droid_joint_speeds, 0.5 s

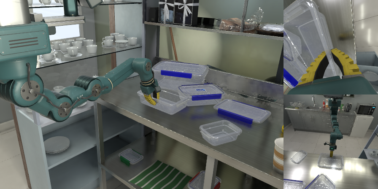R joints -9 46 37 19 -4 -80 -81, 656 23 74, 39 -1 -92, -92 1 -39, 1. Torso joints 239. Base. Camera -261 -746 612, 67 63 -38, 69 -73 0

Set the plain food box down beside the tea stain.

[-0.35, 0.22, -0.22, -0.10, -0.12, -0.01, 0.36, 1.00, 0.000, 0.000, 0.000, 0.000]
